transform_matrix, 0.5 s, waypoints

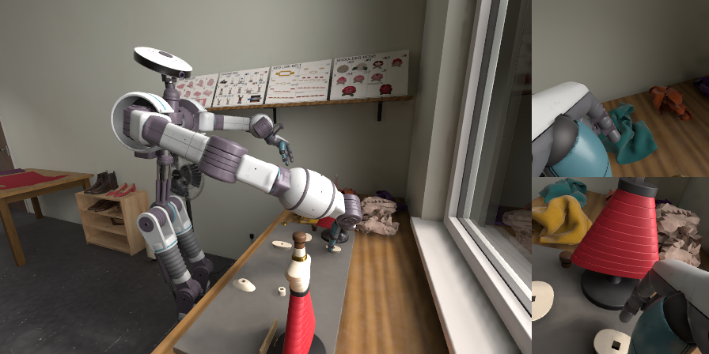R 775 -181 855, -27 14 -95, 49 87 -1, 34, tips 21 20 153, 22 95 155, 9 54 93. L 572 244 1123, 38 -9 -92, -24 -97 0, 43, tips 22 -14 153, 22 -101 155, 9 -54 93. Base. Camera 639 -1113 1378, -14 96 -25, 99 14 -4
right matrix: -0.829 0.492 -0.266 0.775 0.472 0.870 0.140 -0.181 0.301 -0.009 -0.954 0.855; gripper: 0.034; thumb: 0.021 0.020 0.153; index: 0.022 0.095 0.155; middle: 0.009 0.054 0.093
left matrix: 0.895 -0.243 0.375 0.572 -0.225 -0.970 -0.092 0.244 0.386 -0.002 -0.922 1.123; gripper: 0.043; thumb: 0.022 -0.014 0.153; index: 0.022 -0.101 0.155; middle: 0.009 -0.054 0.093
base: 0.000 0.000 0.000

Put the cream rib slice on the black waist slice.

right matrix: -0.839 0.474 -0.268 0.775 0.455 0.881 0.134 -0.183 0.300 -0.009 -0.954 0.833; thumb: 0.022 0.020 0.153; index: 0.022 0.096 0.155; middle: 0.008 0.055 0.093
left matrix: 0.894 -0.243 0.376 0.572 -0.225 -0.970 -0.092 0.244 0.387 -0.002 -0.922 1.123; middle: 0.009 -0.055 0.092
